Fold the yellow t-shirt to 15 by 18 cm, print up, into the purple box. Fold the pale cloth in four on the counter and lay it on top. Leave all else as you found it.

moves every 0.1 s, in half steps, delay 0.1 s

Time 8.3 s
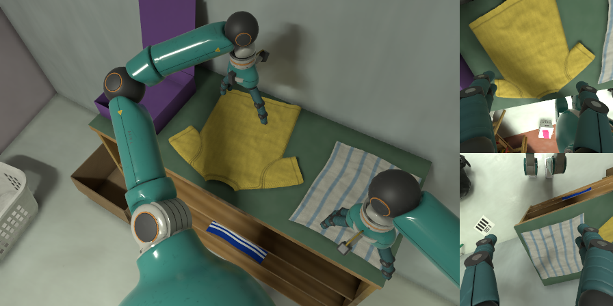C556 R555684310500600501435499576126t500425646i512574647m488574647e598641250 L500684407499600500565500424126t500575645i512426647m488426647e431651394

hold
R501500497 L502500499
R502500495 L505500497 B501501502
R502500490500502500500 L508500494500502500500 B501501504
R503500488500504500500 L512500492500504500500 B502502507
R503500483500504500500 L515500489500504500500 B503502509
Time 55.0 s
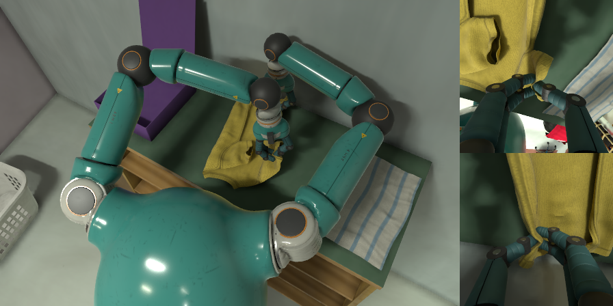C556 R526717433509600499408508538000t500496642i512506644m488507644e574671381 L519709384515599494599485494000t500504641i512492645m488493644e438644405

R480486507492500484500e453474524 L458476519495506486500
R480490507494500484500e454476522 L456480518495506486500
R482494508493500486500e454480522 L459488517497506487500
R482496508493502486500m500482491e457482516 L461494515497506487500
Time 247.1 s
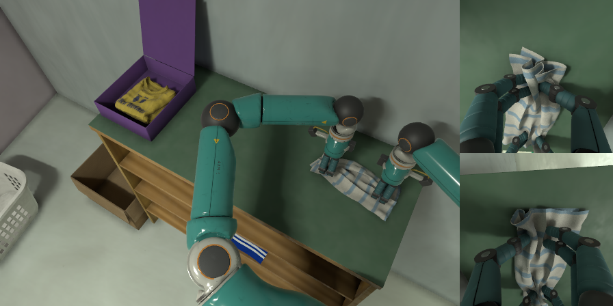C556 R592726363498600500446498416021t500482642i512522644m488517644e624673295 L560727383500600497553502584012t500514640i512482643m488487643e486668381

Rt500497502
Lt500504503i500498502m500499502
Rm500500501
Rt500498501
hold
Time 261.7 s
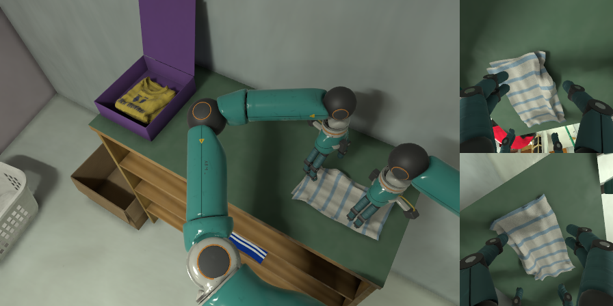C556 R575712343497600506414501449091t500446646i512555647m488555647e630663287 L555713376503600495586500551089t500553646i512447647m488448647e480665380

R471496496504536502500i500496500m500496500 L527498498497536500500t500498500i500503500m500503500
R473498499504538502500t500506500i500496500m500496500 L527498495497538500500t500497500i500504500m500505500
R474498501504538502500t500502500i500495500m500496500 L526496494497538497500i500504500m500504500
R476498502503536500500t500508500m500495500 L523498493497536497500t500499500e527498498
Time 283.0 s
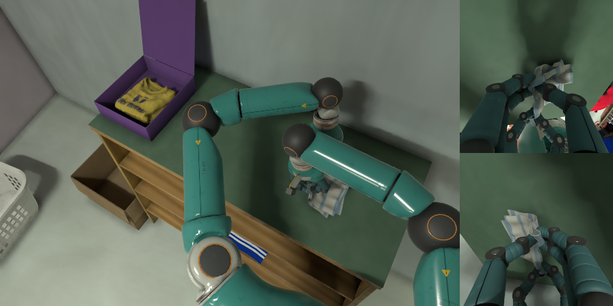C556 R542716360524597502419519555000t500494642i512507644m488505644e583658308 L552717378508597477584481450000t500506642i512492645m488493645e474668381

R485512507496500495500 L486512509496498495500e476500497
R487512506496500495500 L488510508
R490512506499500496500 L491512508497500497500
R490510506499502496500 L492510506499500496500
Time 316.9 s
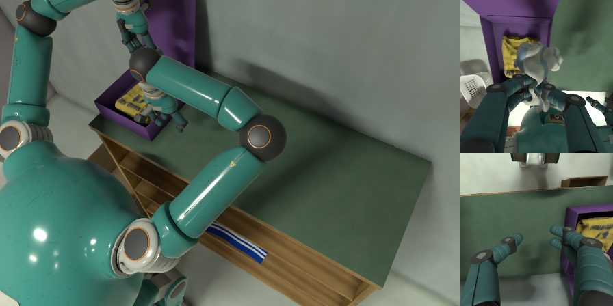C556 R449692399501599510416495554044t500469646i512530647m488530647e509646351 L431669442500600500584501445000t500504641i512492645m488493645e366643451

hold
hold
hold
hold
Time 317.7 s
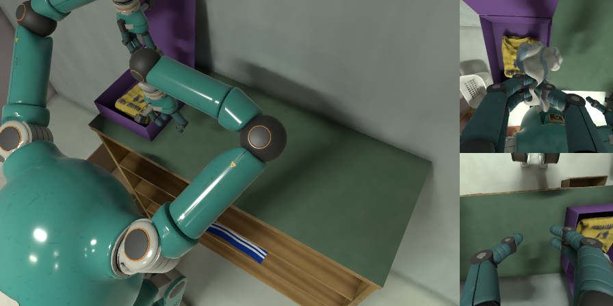C556 R449692399501599511416495554044t500469646i512530647m488530647e509646351 L431669442500600501584501445000t500504641i512492645m488493645e366643451

hold
hold
hold
hold
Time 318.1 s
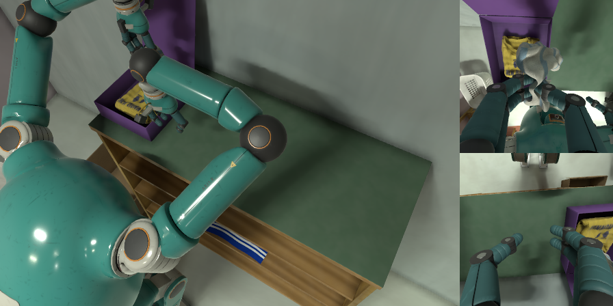C556 R449692399501599511416495554044t500469646i512530647m488530647e509646351 L431669442500600501584501445000t500504641i512492645m488493645e366643451

hold
hold
hold
hold
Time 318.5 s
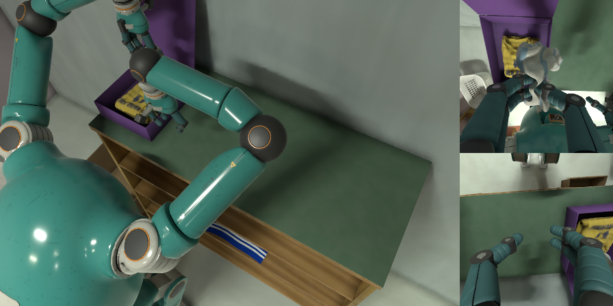C556 R449692399501599511416495554044t500469646i512530647m488530647e509646351 L431669442500600501584501445000t500504641i512492645m488493645e366643451

L502506499
L502512499
L502516499
L503518497
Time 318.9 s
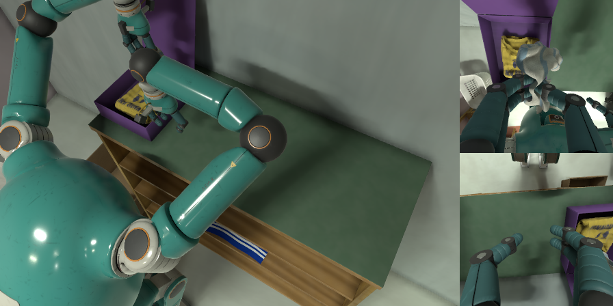C556 R449692399501599511416495554044t500469646i512530647m488530647e509646351 L431671442500600501584501445000t500504641i512492645m488493645e365644452

L503520497
L503522497500498500500
L500524497
L500526497
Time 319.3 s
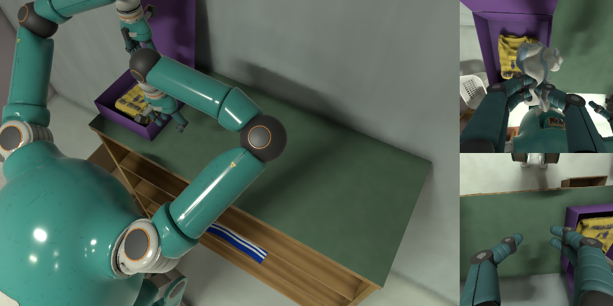C556 R449692399501599511416495554044t500469646i512530647m488530647e509646351 L432675441499600501584501446000t500504641i512492645m488493645e365645453

L500528500499500498500
L500528500
L498530501
L497530503
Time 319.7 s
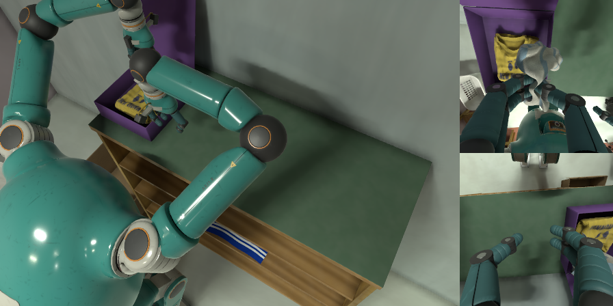C556 R449692399501599511416495554044t500469646i512530647m488530647e509646351 L432682441500600500584500446000t500504641i512492645m488493645e364649455

L491530505500498500500
L485530510
L482526513
L479522513
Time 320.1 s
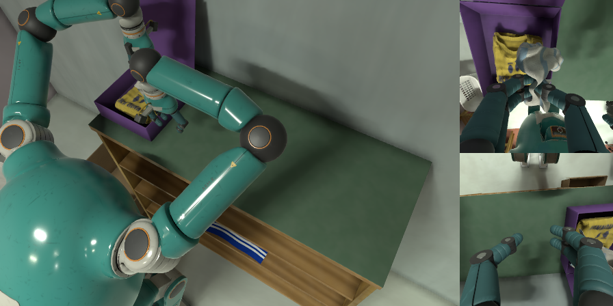C556 R449692399501599511416495554044t500469646i512530647m488530647e509646351 L430688442500600500585500447000t500504641i512492645m488493645e361651456

L478516514
L476514515e470506502
L476514515e469504501
L478514514
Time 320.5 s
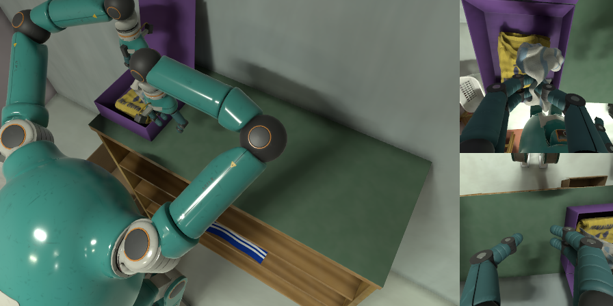C556 R449692399501599511416495554044t500469646i512530647m488530647e509646351 L424692446500600500585500447000t500504641i512492645m488493645e354653457

L481516514
L482518513
L485518510
L487516509
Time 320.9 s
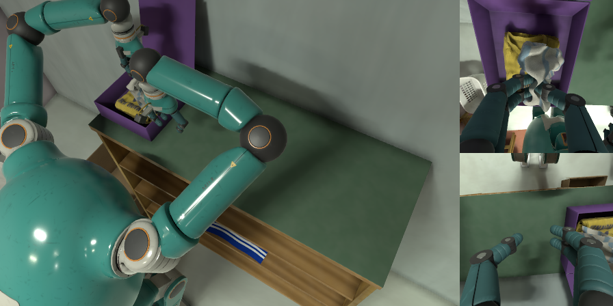C556 R449692399501599511416495554044t500469646i512530647m488530647e509646351 L420695448500600500585500447000t500504641i512492645m488493645e349656457

L488516508
L490516506
L493514504
L495510504
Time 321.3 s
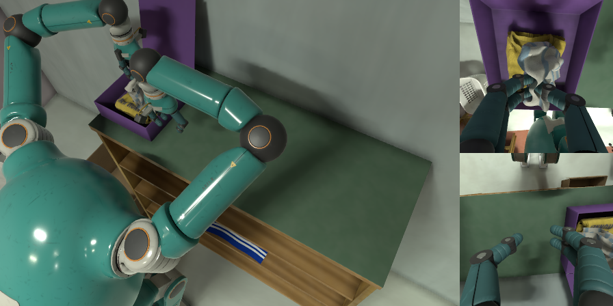C556 R449692399501599511416495554044t500469646i512530647m488530647e509646351 L418699450500600500585500447000t500504641i512492645m488493645e346657457

L497506503
hold
hold
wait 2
L498504501
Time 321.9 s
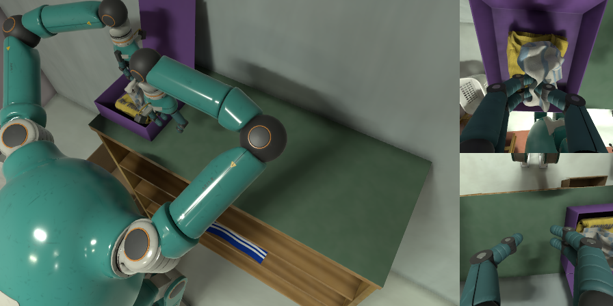C556 R449692399501599511416495554044t500469646i512530647m488530647e509646351 L418699450500600500585500447000t500504641i512492645m488493645e346658457

L495508504
L491510505
L490512506
L488514508
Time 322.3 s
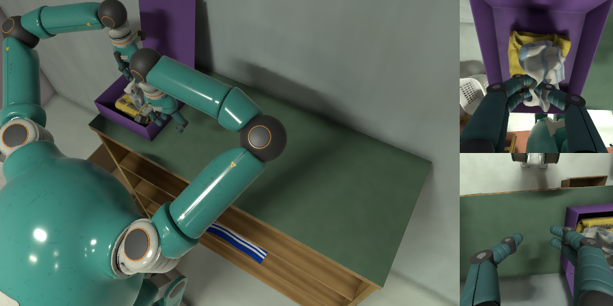C556 R449692399501599511416495554044t500469646i512530647m488530647e509646351 L416701451500600500585500447000t500504641i512492645m488493645e344659458

L488516508
L488518508
L487520509500502500500
L487522509501502502500
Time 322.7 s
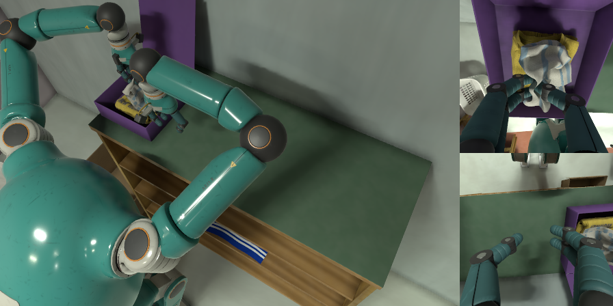C556 R449692399501599511416495554044t500469646i512530647m488530647e509646351 L413705453500600500584500446000t500504641i512492645m488493645e341660457

L487522509
L488520508503500503500
L488520508503500503500
L491520508503500503500
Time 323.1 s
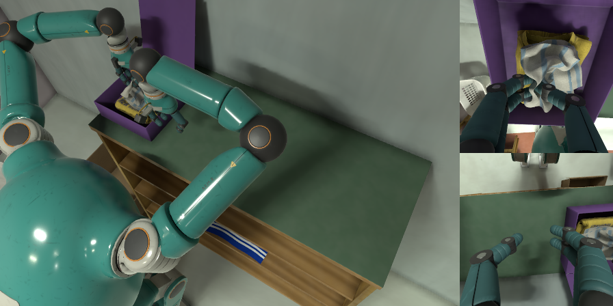C556 R449692399501599511416495554044t500469646i512530647m488530647e509646351 L411710454498600502584502446000t500504641i512492645m488493645e338662457

L491520508503500503500
L491518505
L491514505501500502500
L493512504
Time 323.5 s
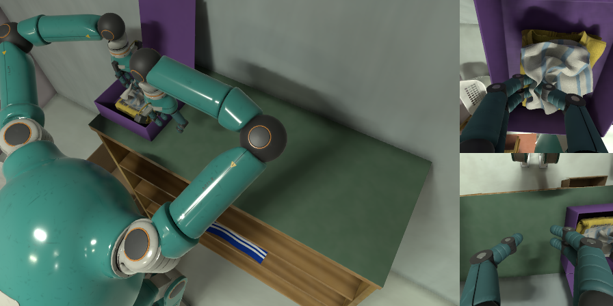C556 R449692399501599511416495554044t500469646i512530647m488530647e509646351 L409714456497600503584504446000t500504641i512492645m488493645e337663457

L495510504500500503500
L498506501
hold
hold
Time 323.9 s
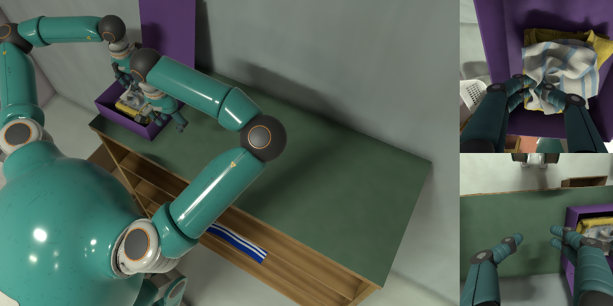C556 R449692399501599511416495554044t500469646i512530647m488530647e509646351 L408715456495600503584505446000t500504641i512492645m488493645e337664457

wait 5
L497504503
L495508504500498497500
L494512502
L494510502500500497500t500481488
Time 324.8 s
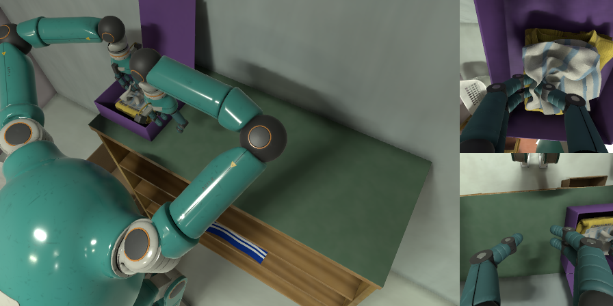C556 R449692399501599511416495554044t500469646i512530647m488530647e509646351 L407716456496600503584504447000t500504641i512492645m488493645e336664457

L498506501499500498500t500490494i500511495m500510495
Lt500508501i500495500m500495500
L503500497t500521504i500484502m500484502
L503500497t500523504i500482502m500481502
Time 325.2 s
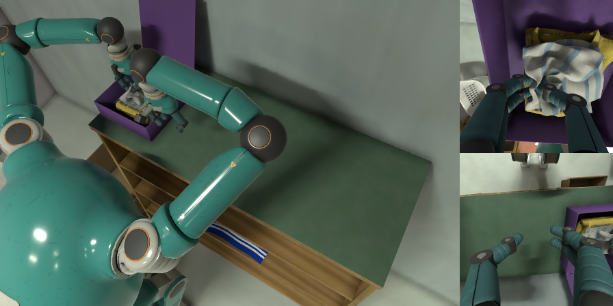C556 R449692399501599511416495554044t500469646i512530647m488530647e509646351 L407717457497600502585503447000t500507642i512491645m488491644e335664457

L503500497m500486502e502494499
L503500497t500507501i500494500e502494499
L503500497t500501500m500498500e503498500
L503500497e503496500
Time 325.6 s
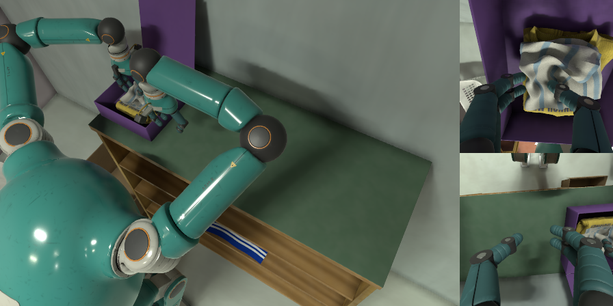C556 R449692399501599511416495554044t500469646i512530647m488530647e509646351 L408717456497600502585503447035t500527645i512475646m488475647e336664457

Le503498500
L503500500
L503500500
hold
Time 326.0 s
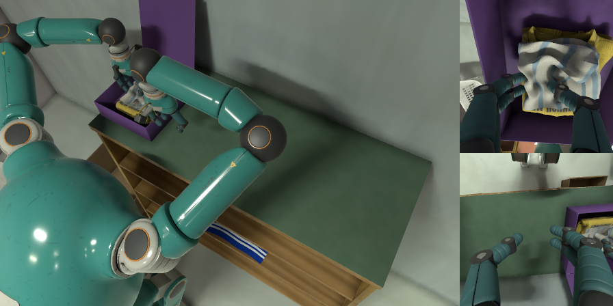C556 R449692399501599511416495554044t500469646i512530647m488530647e509646351 L408717456497600502585503447034t500526645i512475646m488475646e336663457

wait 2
L500492500
L500484500
L502476499
L500470497
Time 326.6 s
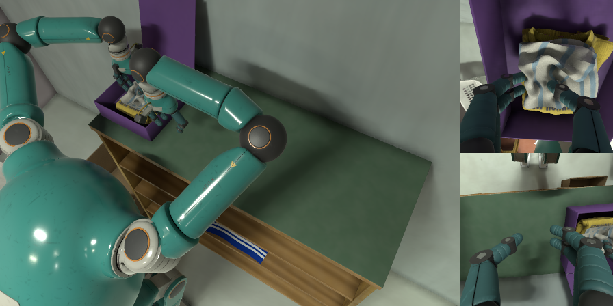C556 R449692399501599511416495554044t500469646i512530647m488530647e509646351 L409715456497600502585504447034t500526645i512475646m488475646e336663457

L500466497
L503464497499500498500
L505464493
L505464490499500498500
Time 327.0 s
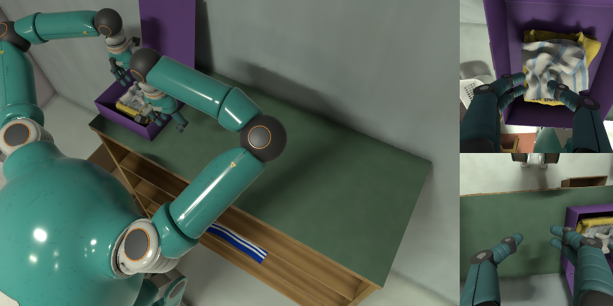C556 R449692399501599511416495554044t500469646i512530647m488530647e509646351 L409709455498600502585503447034t500526645i512475646m488475646e337661457

L508464488499500498500
L509464487
L510468484499500498500
L510474484
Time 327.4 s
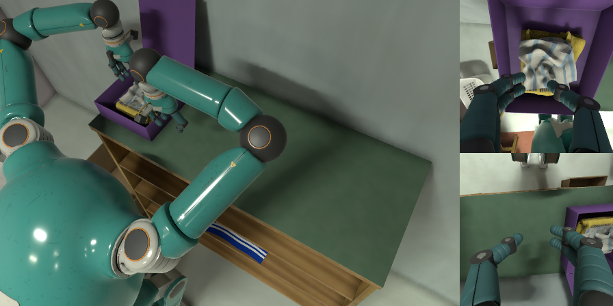C556 R449692399501599511416495554044t500469646i512530647m488530647e509646351 L411700452499600501585502447034t500526645i512475646m488475646e340658456

L508478488499500498500
L506484489
L505492493
hold
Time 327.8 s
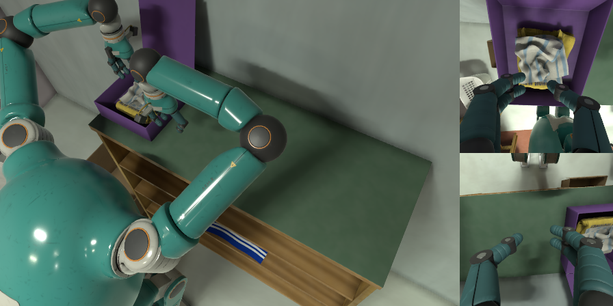C556 R449692399501599511416495554044t500469646i512530647m488530647e509646351 L412696450500600500585500447034t500526645i512475646m488475646e342657456

hold
hold
L498502501t500509500i500491500m500491500
L496506501503500503500t500518500i500483500m500483500
L494510502502500506500t500517500i500483500m500483500
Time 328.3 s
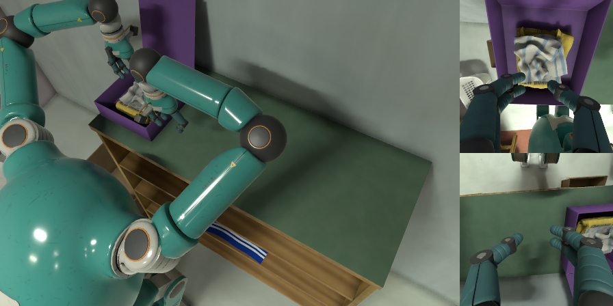C556 R449692399501599511416495554044t500469646i512530647m488530647e509646351 L412696450500600500585500447037t500528645i512473646m488473646e341657456

L496512501504500507500t500511500
L494514502504500507500e504494499
L491516502505500509500
L490516504507500508500
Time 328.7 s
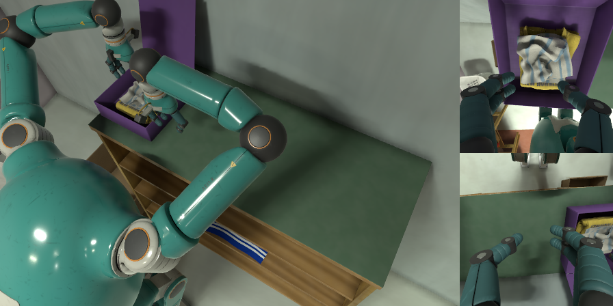C556 R449692399501599511416495554044t500469646i512530647m488530647e509646351 L411699450494600503584507447070t500544645i512457646m488457646e343657457

L491518502506500510500
L491518502506500510500
L493518504506500510500
L493518504505500509500
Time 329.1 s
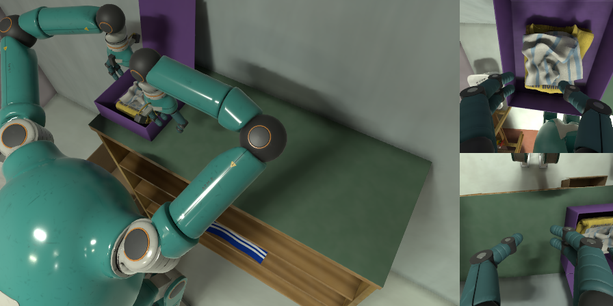C556 R449692399501599511416495554044t500469646i512530647m488530647e509646351 L409702451487599508584515447071t500545645i512457646m488456646e344657457

L493516504505500509500
L493514504507500508500
L493512501505500506500
L494510500502500506500
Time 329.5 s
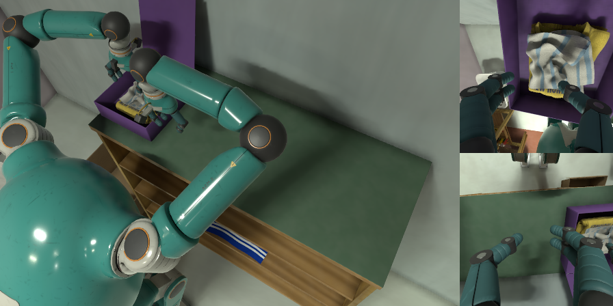C556 R449692399501599511416495554044t500469646i512530647m488530647e509646351 L407706452481597512582522448071t500545645i512457646m488456646e346658458

L496508501502500506500
L498506501
hold
L500500500
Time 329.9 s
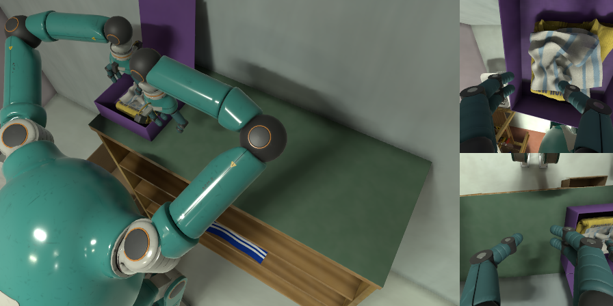C556 R449692399501599511416495554044t500469646i512530647m488530647e509646351 L406707452478597514582526448071t500545645i512457646m488456646e347658458

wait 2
L500502500
L500506500
L500510500
L498512501
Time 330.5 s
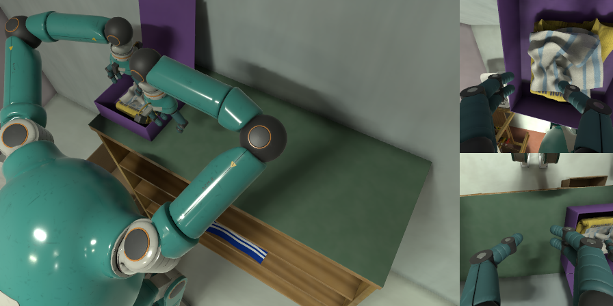C556 R449692399501599511416495554044t500469646i512530647m488530647e509646351 L406708452478597513582526448071t500545645i512457646m488456646e346659458

L498514501
L499516498
L499516498
L500516500
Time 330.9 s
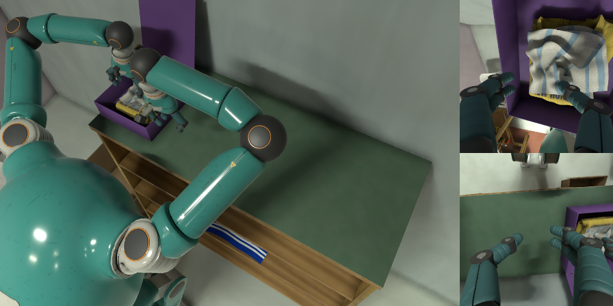C556 R449692399501599511416495554044t500469646i512530647m488530647e509646351 L406711452478597513582526448071t500545645i512457646m488456646e346660458

L500518500
L499518498
L499518496
L500516494
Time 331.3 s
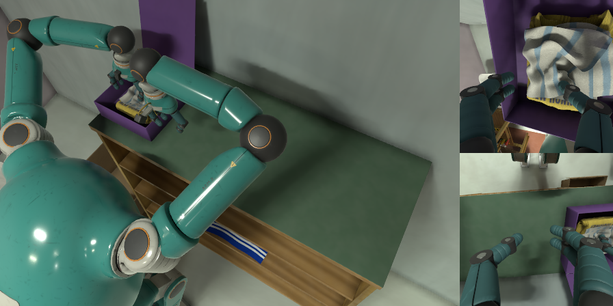C556 R449692399501599511416495554044t500469646i512530647m488530647e509646351 L406715452478597513582526448071t500545645i512457646m488456646e346661459

L502512493
L503506492
L505502490
L505500488
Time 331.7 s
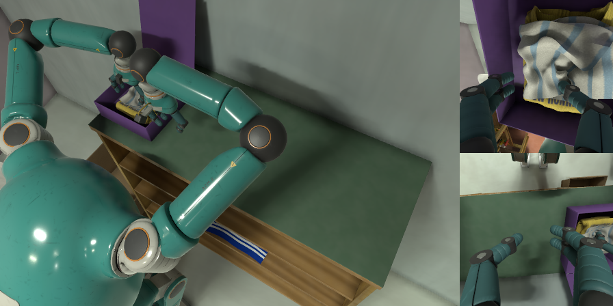C556 R449692399501599511416495554044t500469646i512530647m488530647e509646351 L406717450478597513582526448071t500545645i512457646m488456646e347662459

L505500488
L505500490
hold
L502500499
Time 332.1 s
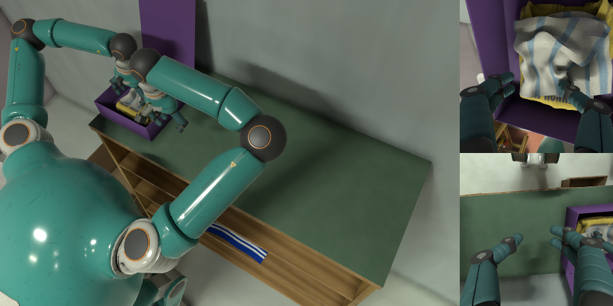C556 R449692399501599511416495554044t500469646i512530647m488530647e509646351 L407717448478597514582526448071t500545645i512457646m488456646e348662459

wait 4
L502494496
L503486495
L505480493
L503476492e506484495
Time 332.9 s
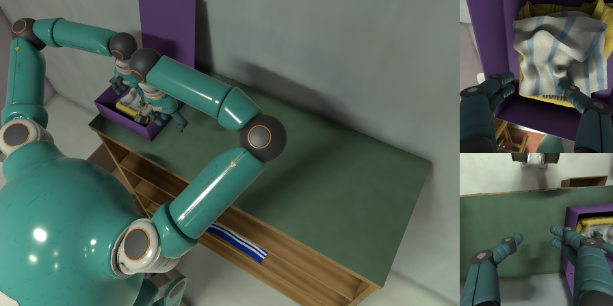C556 R449692399501599511416495554044t500469646i512530647m488530647e509646351 L408715447478597513582526448071t500545645i512457646m488456646e349661459

L502474493
L500476494
L499480496
L499484496
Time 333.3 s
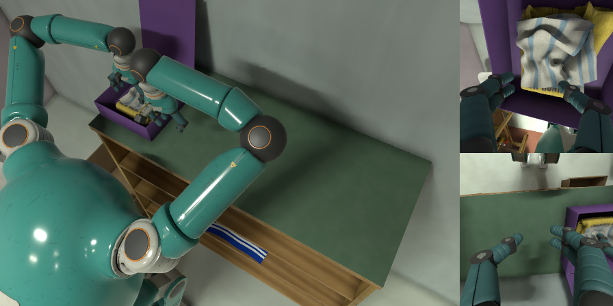C556 R449692399501599511416495554044t500469646i512530647m488530647e509646351 L408710446478597514582525448071t500545645i512457646m488456646e350658458

L500490497
hold
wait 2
L500502503
L501504507
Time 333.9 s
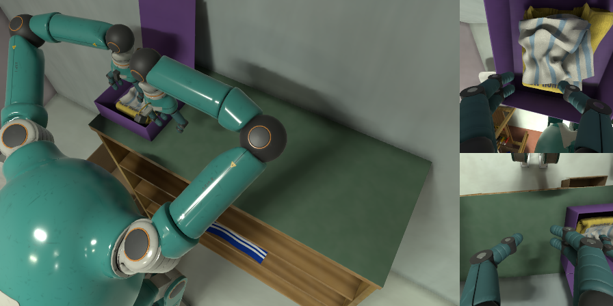C556 R449692399501599511416495554044t500469646i512530647m488530647e509646351 L408708445478597513582526448071t500545645i512457646m488456646e350658458

L502506509503500500500
L504508510
L505510509
L504512510
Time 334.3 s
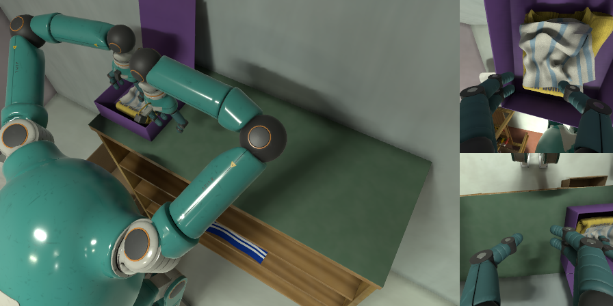C556 R449692399501599511416495554044t500469646i512530647m488530647e509646351 L409710447478596515582526449071t500545645i512457646m488456646e350658458

L502514506
L501516504
L501518502
L501522502
